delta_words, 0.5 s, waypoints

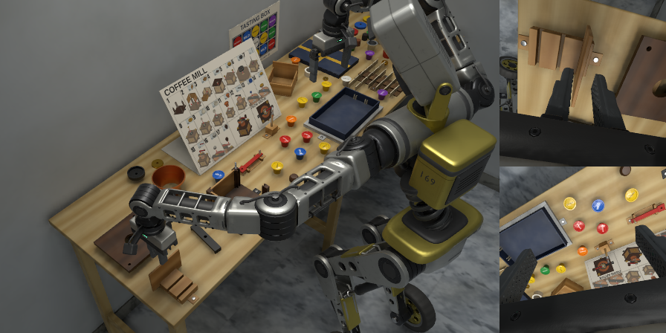R 226 785 1194, 0 100 0, -81 0 -59, 110. L -228 1022 724, 0 100 0, -78 0 63, 22. Base. Camera 1140, 0 70 71, 100 0 0

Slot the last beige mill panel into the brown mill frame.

R right 0 L right 1 down 45 away 2 cw 1 B500500500
